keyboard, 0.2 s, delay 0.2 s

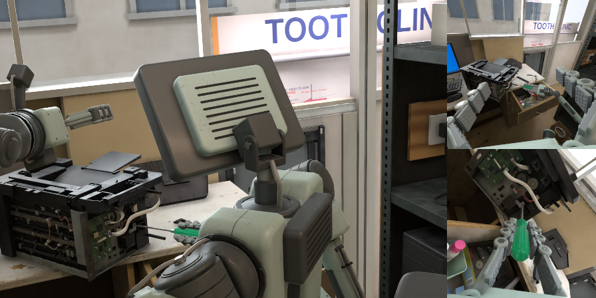R -133 568 1319, -85 9 52, 35 -65 68, 20. L -252 182 879, 15 13 98, 96 -26 -11, 116. Camera 1399, -2 26 97, 100 6 0

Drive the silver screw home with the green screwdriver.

R> r1 w2 k18 j10 x20
